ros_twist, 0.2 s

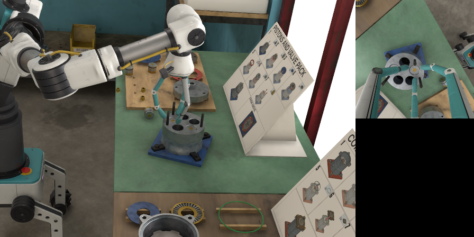R 583 -460 102, 0 0 -100, -38 92 0, 39, tips 0 -26 200, 22 13 200, -23 13 200. Base. Camera 353 -1747 908, 16 83 -53, 99 -13 9

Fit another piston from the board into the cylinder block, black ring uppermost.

twist: {linear: {x: -0.009, y: 0.039, z: 0.169}, angular: {x: 0.00, y: 0.00, z: 0.00}}
gripper: {position: 0.043}
thumb: {thumb_x: 0.000, thumb_y: -0.005, thumb_z: 0.000}
index: {index_x: 0.005, index_y: 0.003, index_z: 0.000}
middle: {middle_x: -0.005, middle_y: 0.003, middle_z: 0.000}
cmd_vel: {linear: {x: 0.000, y: 0.000}, angular: {z: 0.00}}
